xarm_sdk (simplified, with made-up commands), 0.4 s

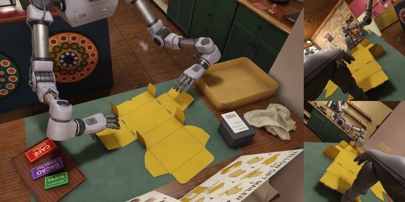R 528 -244 85, 2 37 -93, 5 93 37, 96, tips 15 -12 123, 26 106 124, 5 105 125, -15 100 123, -39 97 105. L 538 221 83, 1 -36 -93, -2 93 -36, 96, tips 15 12 123, 26 -105 124, 5 -106 125, -16 -106 122, -40 -102 103. Base. Camera 1093 -499 888, -51 47 -72, 63 77 5
right.set_servo_cartesian([527.9, -243.7, 85.2, 158.0, 0.1, 176.7])
right.set_gripper_position(850)
right.move_thumb(14.8, -11.6, 123.1)
right.move_index(25.9, 105.6, 124.1)
right.move_middle(5.0, 104.6, 125.3)
right.move_ring(-15.5, 99.5, 122.8)
right.move_little(-38.7, 97.5, 105.5)
left.set_servo_cartesian([538.1, 221.4, 83.5, -158.7, 0.0, -178.7])
left.set_gripper_position(850)
left.move_thumb(14.8, 12.4, 122.9)
left.move_index(25.9, -105.4, 124.4)
left.move_middle(5.0, -105.8, 125.2)
left.move_ring(-16.1, -106.1, 121.7)
left.move_little(-39.7, -101.7, 103.4)
base.move(0.0, 0.0, 0.0)

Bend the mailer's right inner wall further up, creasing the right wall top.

right.set_servo_cartesian([528.1, -245.7, 84.2, 158.0, 0.1, 176.7])
right.set_gripper_position(765)
right.move_thumb(14.7, -1.4, 123.8)
right.move_index(25.0, 95.9, 125.1)
right.move_middle(5.0, 100.1, 125.2)
right.move_ring(-15.0, 98.1, 121.8)
right.move_little(-37.8, 96.0, 106.3)
left.set_servo_cartesian([537.5, 201.3, 88.5, -158.7, 0.0, -178.7])
left.set_gripper_position(822)
left.move_thumb(14.8, 7.4, 123.9)
left.move_index(24.9, -97.4, 125.4)
left.move_middle(5.0, -99.8, 125.2)
left.move_ring(-16.1, -100.1, 121.7)
left.move_little(-38.7, -97.7, 105.4)
base.move(-0.1, 0.0, 0.0)
